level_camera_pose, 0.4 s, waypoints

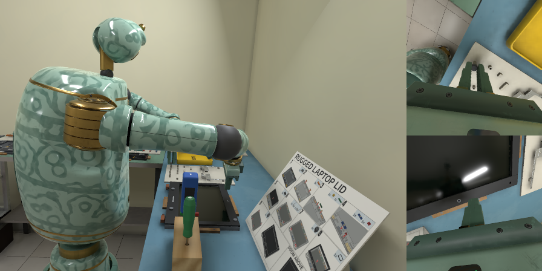R 126 415 1009, -2 95 31, -7 -31 95, 0. L -136 449 1374, 0 100 1, 92 0 38, 12. Base. Camera 488, 2 21 98, 100 -7 0
R531604502498595531493469595000 L466612594500600501592500538012 B500500500

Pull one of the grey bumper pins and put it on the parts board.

L466614594500600500592500538025
